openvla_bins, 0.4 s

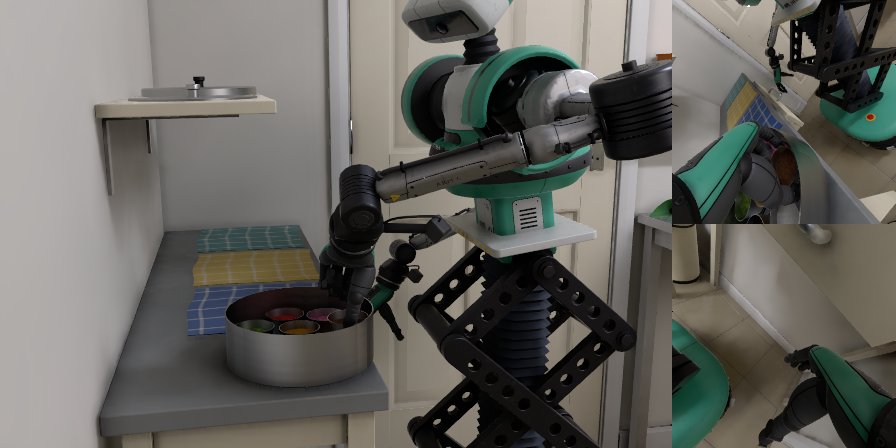R 95 277 1615, 17 95 26, -93 25 -27, 96, tips 15 -12 123, 21 106 124, 4 106 125, -13 107 122, -28 104 102. L 19 137 980, -16 96 21, -6 21 -98, 33, tips 15 -13 124, 15 -78 125, 6 -45 63, -10 -43 56, -22 -41 51. Base. Camera 1211, -2 -98 -21

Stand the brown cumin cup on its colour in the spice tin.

128 128 128 128 128 128 255 128 128 128 128 128 128 128 128 128 128 128 128 128 128 128 128 133 129 128 128 128 48 128 128 128 128 128 128 128 128 128 128 128 128 128 128 128 128 128 128
